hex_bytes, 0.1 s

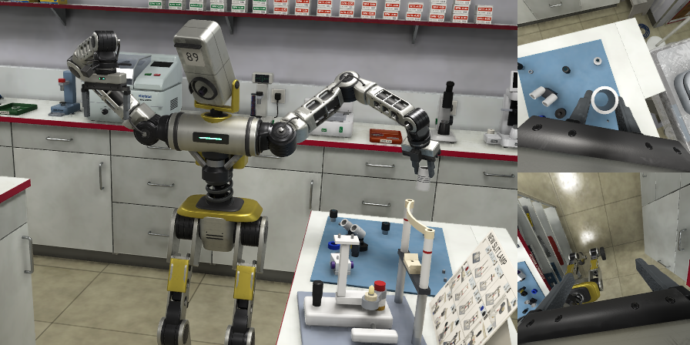R -431 363 1806, 0 100 0, -99 0 16, 110. L 561 543 1957, 31 88 37, 76 1 -65, 41. Base. Camera 846, 1 28 96, 100 -4 0

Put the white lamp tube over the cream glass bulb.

80080080080080080000084A8696F283680479DB86800800800
